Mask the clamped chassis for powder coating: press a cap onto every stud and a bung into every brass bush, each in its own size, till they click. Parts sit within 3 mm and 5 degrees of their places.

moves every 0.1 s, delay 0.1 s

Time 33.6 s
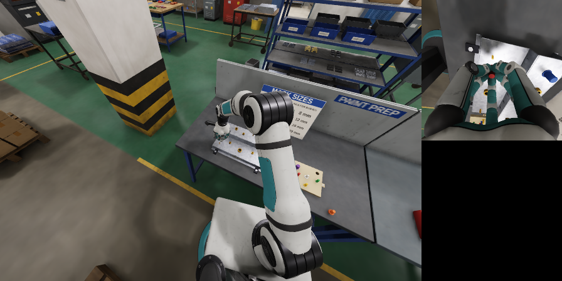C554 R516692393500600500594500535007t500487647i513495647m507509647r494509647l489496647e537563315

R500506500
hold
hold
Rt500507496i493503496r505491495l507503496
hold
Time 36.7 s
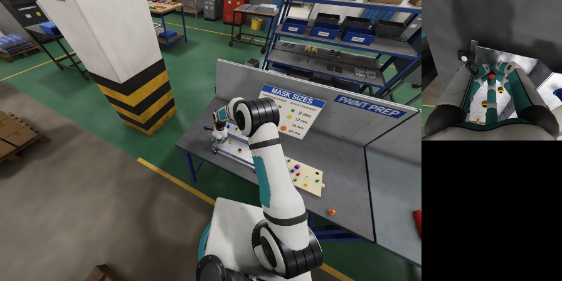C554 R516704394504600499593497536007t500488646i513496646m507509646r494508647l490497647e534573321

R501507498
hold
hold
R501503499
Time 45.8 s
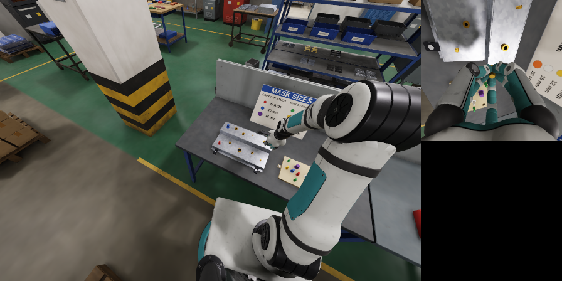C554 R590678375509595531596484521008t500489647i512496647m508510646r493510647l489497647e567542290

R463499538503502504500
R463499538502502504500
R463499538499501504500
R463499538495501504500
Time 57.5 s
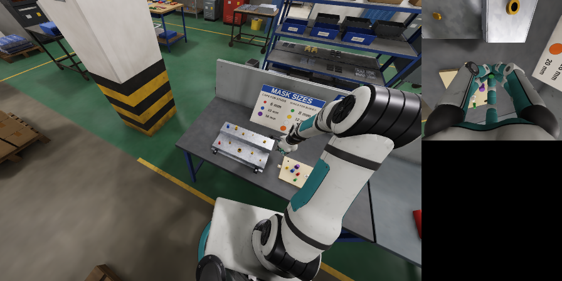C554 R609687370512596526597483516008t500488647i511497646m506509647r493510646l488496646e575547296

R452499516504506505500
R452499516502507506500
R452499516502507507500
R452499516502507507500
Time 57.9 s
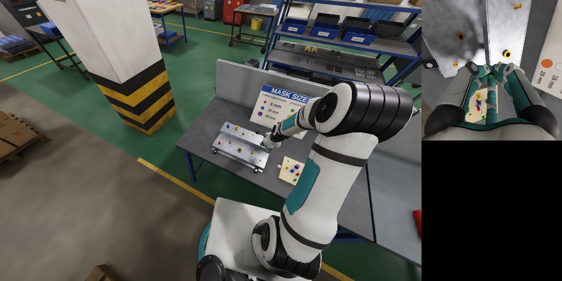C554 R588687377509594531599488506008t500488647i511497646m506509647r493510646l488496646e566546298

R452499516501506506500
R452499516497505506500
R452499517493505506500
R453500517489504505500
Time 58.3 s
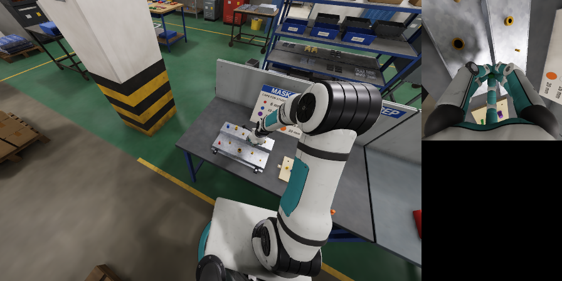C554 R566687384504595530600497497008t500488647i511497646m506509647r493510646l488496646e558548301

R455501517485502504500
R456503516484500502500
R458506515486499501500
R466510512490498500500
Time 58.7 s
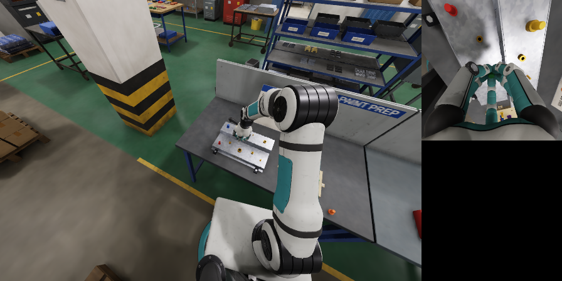C554 R544688392500600508600500493008t500488647i511497646m506509647r493510646l488496646e548558313

R476513508494498500500m495494496
R488513504
R496510501500499501500
R500505499
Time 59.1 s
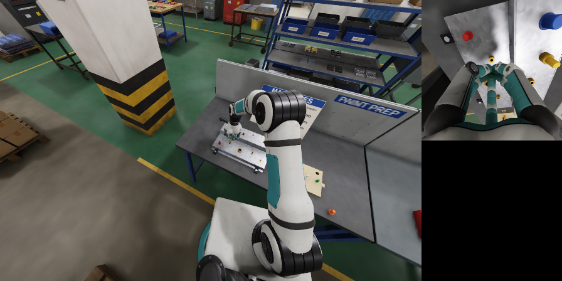C554 R535693395501600500600499495008t500488647i511497646m506509647r493510646l488496646e545564317

hold
hold
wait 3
R501503499
R501507500499500499500
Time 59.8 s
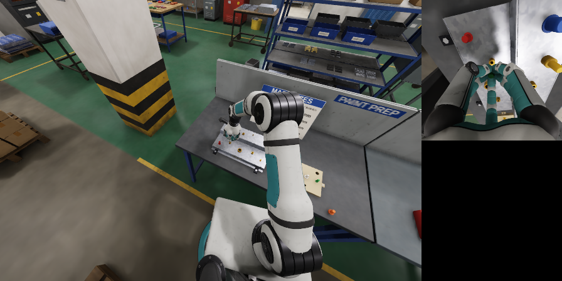C554 R534695395500600500600500496008t500488647i511497646m506509647r492510646l488496646e545565318

R500508500
R500507499
R501505499
R501504499
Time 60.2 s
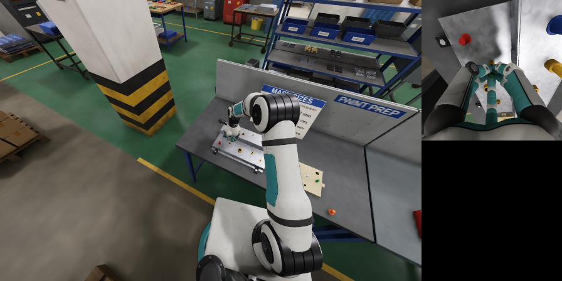C554 R534698395501600499600499496008t500488647i511497646m506509647r492510646l488496646e544568320

R501504499
R501505498
hold
hold
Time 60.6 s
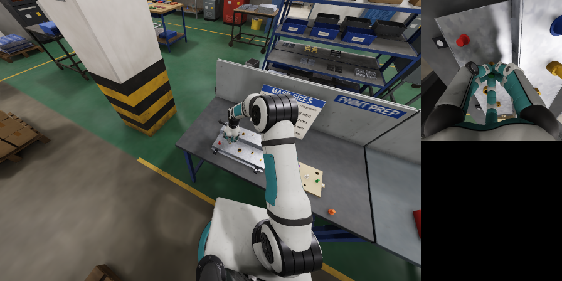C554 R534700395501600499600499496008t500488646i511497646m506509647r493510646l488496646e544569321

hold
R500506499t500508496i490503494m494490494r507491494l511504493
R500509498t500509495i488503493m492489492r508489492l513504492
R501511498t500509495
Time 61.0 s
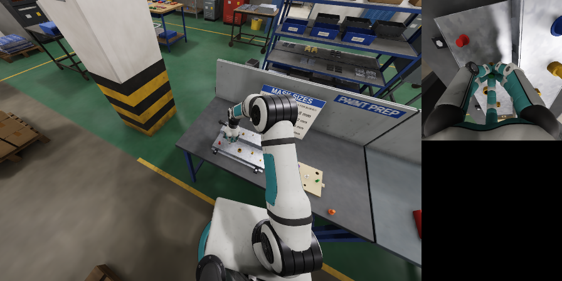C554 R534701396501600499600499496007t500488646i510497646m506509647r493510646l488496646e544569321

R501511498
R501510498i487504492m492489492l512504493
hold
hold
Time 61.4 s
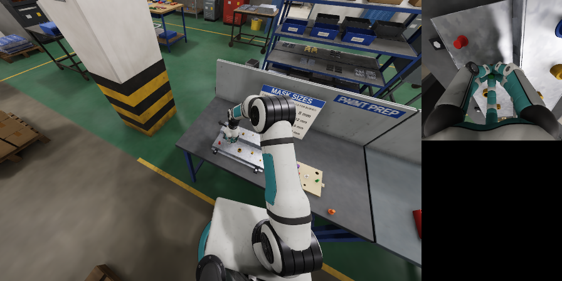C554 R534702396501600499600499496006t500489646i510497646m506509646r493510646l488496646e544571323

R501504498
R501500498
R501498498
R500497498
hold
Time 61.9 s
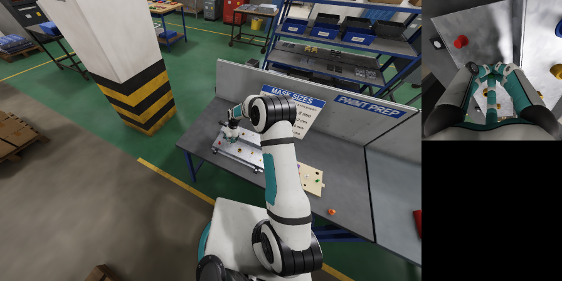C554 R534702395501600499600499496007t500488646i510497646m506509646r493510646l488496646e544570322

hold
Rt500507496i490503494m494491494r506492495l509503495
R501498499t500502499i497501498m498497498r502497498l503501498
Rt500499500i501500500m500501500r500500499l499500500
R501495499r500501500
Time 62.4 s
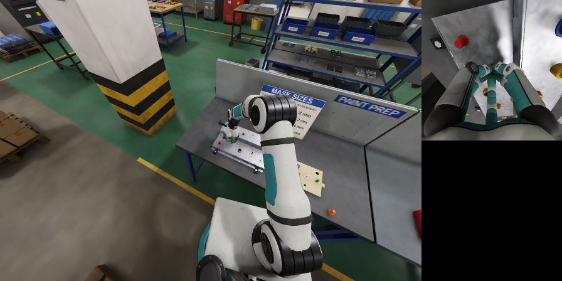C554 R534702395501600499600499496008t500488646i510497646m506509646r493510646l487496646e544570321

R501487499t500499500m500500499
R503479497i501500499m500500499r500500499l499500499
R514473489504501501500t500497499i503499499m502502499r498502499l498499499
R526471480508503501500t500499500i502499500m502502500r499501500l498499500
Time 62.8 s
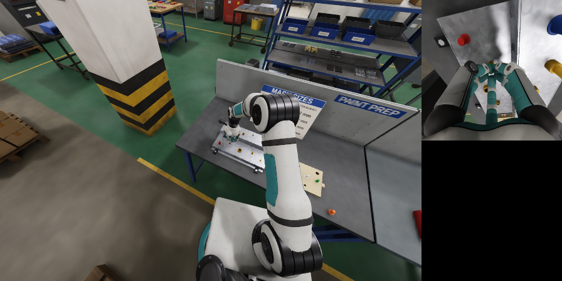C554 R535697395501600499600499496010t500486647i512496646m507510646r492511646l486496646e545567319

R536478472513503501500t500496500i505498501m504504501r497504501l495498501
R541488468516502500500t500494500i507498501m504506501r496506501l493498501
R543495466516501499500t500494500r497505501l495498501
R544498466514501498500m502503500l498499500
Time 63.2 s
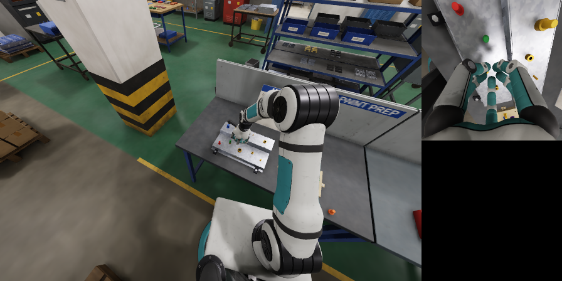C554 R549688385500599517600502492020t500482646i516495646m510514647r489515646l482494646e552551306

R545499467509500497500i502499500r499501500
R545499467504500496500
R545499467500500496500
R545499467497499496500
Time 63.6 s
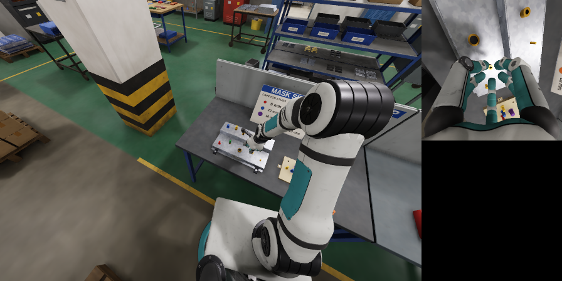C554 R568688372503595531600499492027t500478646i520493646m512517647r487517647l480493646e559544296

R546500467497499496500
R546500467497500496500
R545499467497500496500
R545499467496501497500
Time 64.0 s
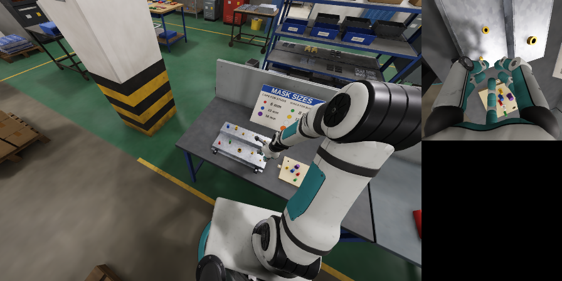C554 R587688358508596528600494493027t500478646i521493646m512517647r487518646l480493646e566541290

R546499467495502498500
R546500468494503499500
R546501468491504502500
R546504469488505505500
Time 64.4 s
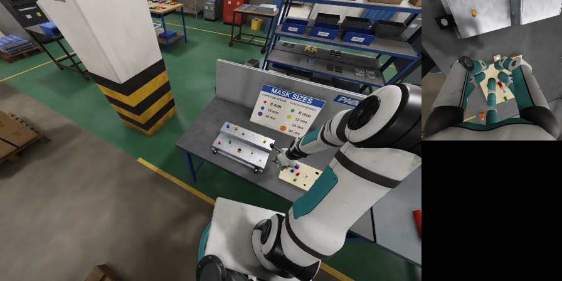C554 R607688345511597522599491492027t500478646i521493646m512517647r487518646l480493646e574540285

R544510470487506507500
R541516473488507507500
R530522479492506505500
R519524486495504503500
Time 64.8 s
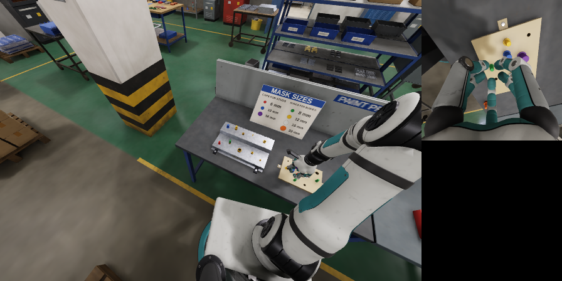C554 R625692332503600504599498484027t500478646i521493646m512517647r487518646l480493646e586545286

R508520493
R502514497
R500507499
hold
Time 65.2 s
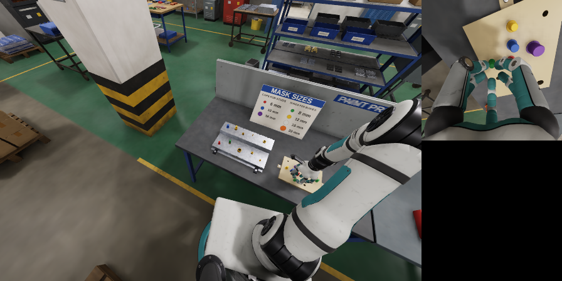C554 R630701328500600500598500481027t500478646i521493646m512517647r487518646l480493646e593551290

hold
hold
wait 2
R498500500
hold
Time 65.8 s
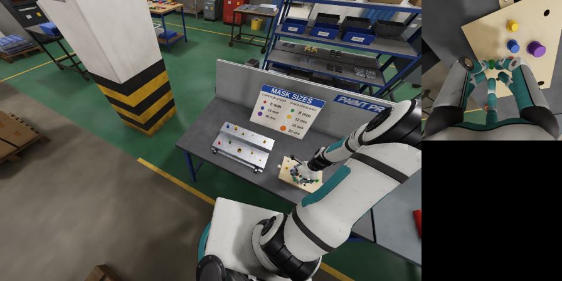C554 R630702328500600500598500481027t500478646i521493646m512517647r487518646l480493646e594552290

hold
hold
R500505499m499499500
R499511499t500504499i495502498m497495498r503496498l504502498
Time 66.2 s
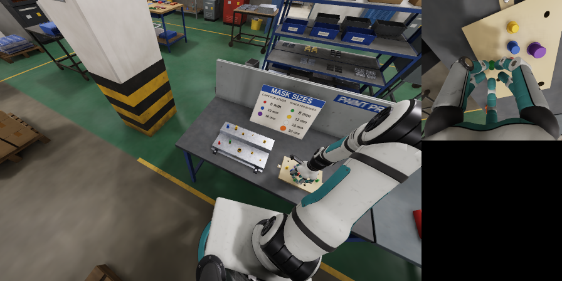C554 R630702329500600500598500481027t500478646i521493646m512517647r487518646l480493646e594552291

R499514500t500501500i499500500m499499500r501499500l500501500
R500512500t500504500i497501500m498497500r502497500l503501500
R500508499t500504501i497501501m498497501r502498501l502501501
R500504498r502497501l503501501
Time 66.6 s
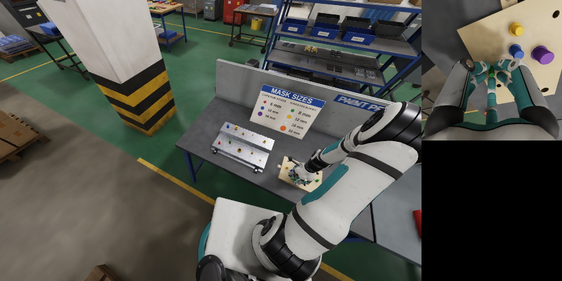C554 R630708329500600500598500481021t500482646i518494646m510514646r489515646l482494646e596555293

Rt500505500i496501500m497496500r503496500l504501500
Rt500506500i495502500m497495500r503496500l504501500
Ri495502500m497495500r503495500l505501500
Rt500504500i495502500m498497500r503495500l504501500
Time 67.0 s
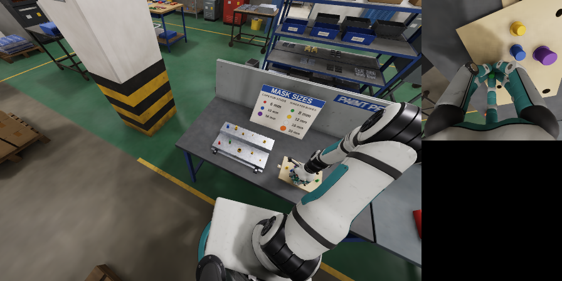C554 R630709329500600500598500481010t500487647i513496647m508510647r492512647l486495647e597556294

Rt500500499i495502500m500500499r500499499l505502500
R499499500i494502499l500500499
R499493500t500505498i496501498m496495497r504495497l504501498
R500484500t500509496i492503494m493490495r507490495l508503495
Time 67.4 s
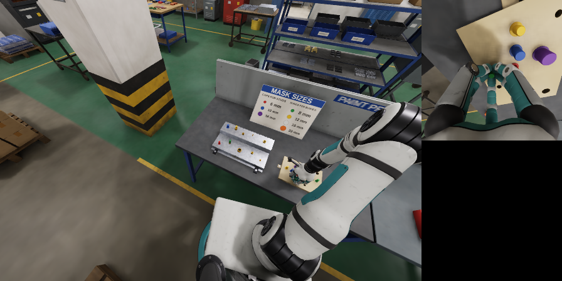C554 R630708329500600500598500481011t500487647i511497648m508511647r492511647l487496647e596556294

R498471500501500499500i491503494m493490495l510503495
R495459502503499497500r507490494
R490454508507498494500
R484455515511497491500l508503495
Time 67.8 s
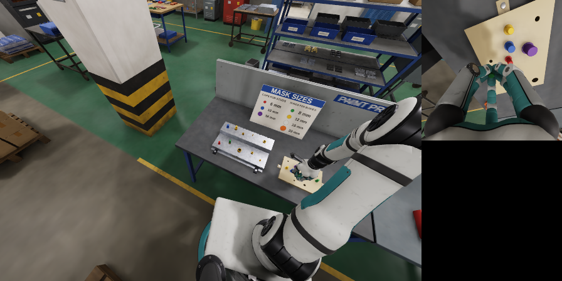C554 R628695330504600503598497482007t500489647i510497647m507509648r493510648l488496647e590548288

R476462524512495490500i492502495
R470471531512493492500
R466482536510491495500
R465490539506491498500
